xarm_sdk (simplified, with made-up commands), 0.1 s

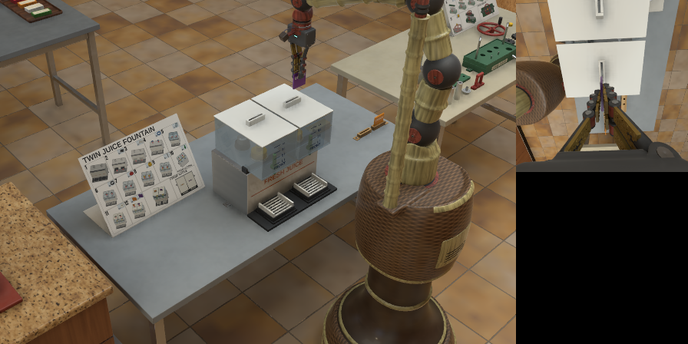R 477 121 459, 1 -1 -100, 100 1 1, 4. Base. Camera -982 1626 1616, 59 -53 -61, -66 -75 1
arm.set_servo_cartesian([476.7, 120.9, 459.1, 179.6, 0.8, 90.3])
arm.set_gripper_position(26)
base.move(0.0, 0.0, 0.0)

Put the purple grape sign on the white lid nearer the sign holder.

arm.set_servo_cartesian([476.5, 148.2, 444.0, 179.8, 0.0, 90.4])
arm.set_gripper_position(0)
base.move(0.0, -0.1, 0.0)
